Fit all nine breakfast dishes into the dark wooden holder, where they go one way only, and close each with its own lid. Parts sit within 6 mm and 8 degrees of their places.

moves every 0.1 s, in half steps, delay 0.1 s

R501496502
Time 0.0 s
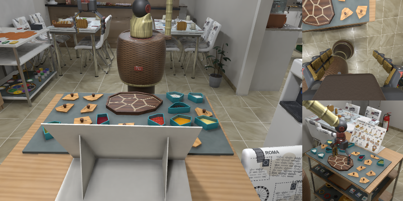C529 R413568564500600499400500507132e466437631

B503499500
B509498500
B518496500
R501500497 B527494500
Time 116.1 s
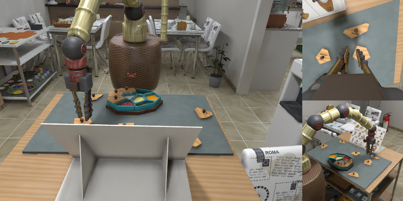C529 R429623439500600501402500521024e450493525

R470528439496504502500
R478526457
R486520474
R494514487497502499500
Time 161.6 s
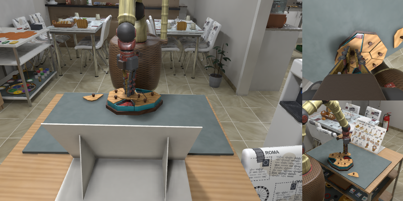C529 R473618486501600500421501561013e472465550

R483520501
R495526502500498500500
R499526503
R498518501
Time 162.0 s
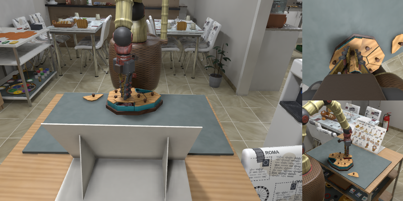C529 R469623486500600500417500556013e470468548

R499508503
hold
hold
hold
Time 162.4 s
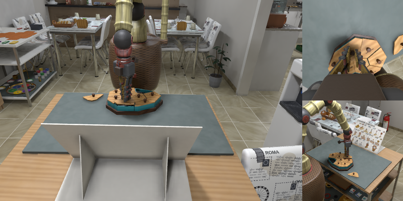C529 R469625486500600500417500556013e470470546

R497500503
R497502503500498500500
R497504503
R499504503
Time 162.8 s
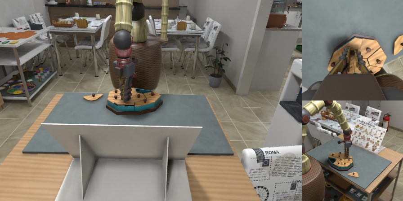C529 R469626486500600500417500555013e470470546

R499506503
R498506501
R498504501
R499502503
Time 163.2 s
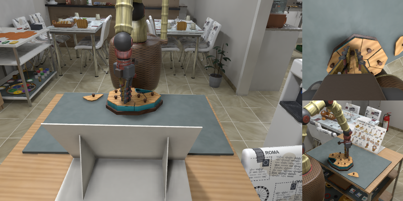C529 R469628486500600500417500555013e470471545

R499500503
hold
hold
R499500503500500500511
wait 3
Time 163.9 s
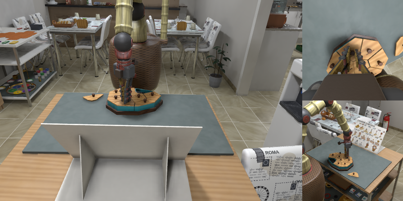C529 R469628486500600500417500555013e470472545

hold
hold
hold
hold
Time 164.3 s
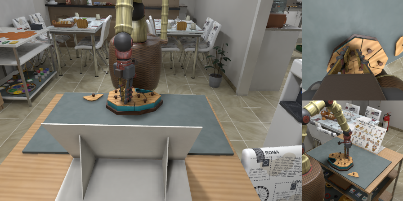C529 R469628486500600500417500555023e470472545

R497496503
R497488503
R499476503
R499466503
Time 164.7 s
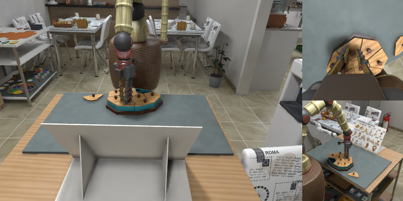C529 R469628486500600500417500555024e470471545

R495466504
R489474509500498500500
R476482515500494500500
R461492524500490500500
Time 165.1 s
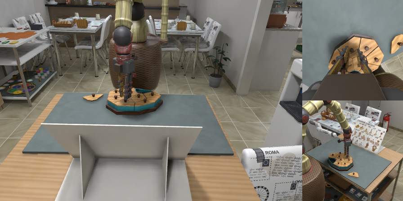C529 R468622487500600499416500555024e470467549

R444496536500486500500
R428496546500484500500
R415498554500480500500
R406500558500478500500
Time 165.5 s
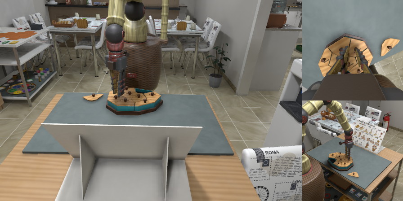C529 R457621494500600499411501547024e464465552

R403506562500476500500
R403514562501476502500
R410524558501478502500
R424530550501480502500
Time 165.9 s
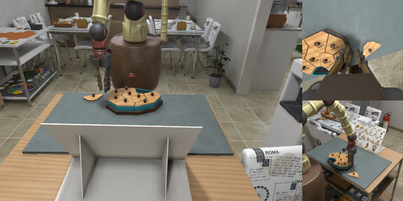C529 R437623506501600499405501531024e452464558

R439534541501484502500
R456530529501490502500
R472522520501494502500
R487514510501496502500
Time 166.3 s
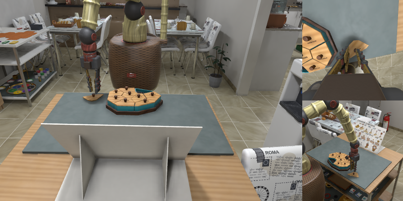C529 R423630514501600499402501520024e443468558

R495506504
hold
hold
hold
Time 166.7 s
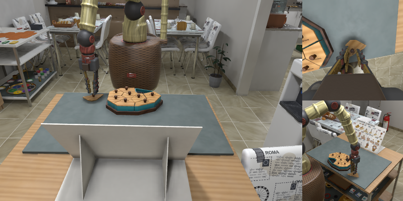C529 R421632515501600500402501518024e441469557

hold
hold
R505498502
hold
hold
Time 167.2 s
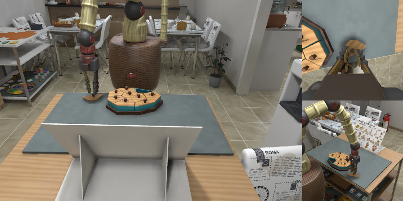C529 R421632515500600500402500518024e441469557

hold
R501502502
R499508503
R500518504
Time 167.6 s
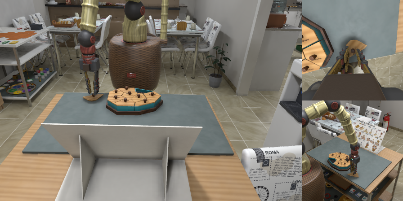C529 R421633515500600500402500518024e441469557

R502526504498500501476
R502522504
R501512502
R501504502
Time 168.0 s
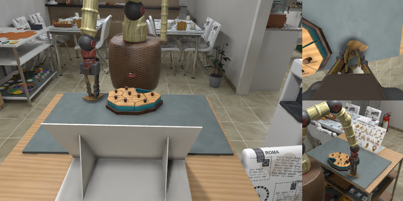C529 R421638516500600499402500518024e440473555

hold
hold
hold
hold
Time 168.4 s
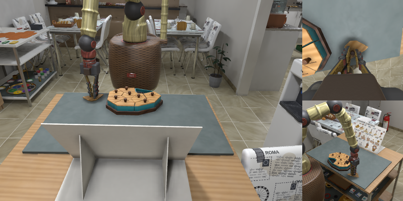C529 R421638516500600499402500518014e440474554

R503498501500500500500
hold
hold
R501490502
R503478501
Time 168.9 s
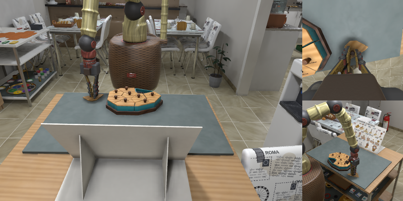C529 R421638516500600499402500518013e440474554

R512460501500504500500
R523444503500506500500
R541430503500510500500
R556428503500516500500
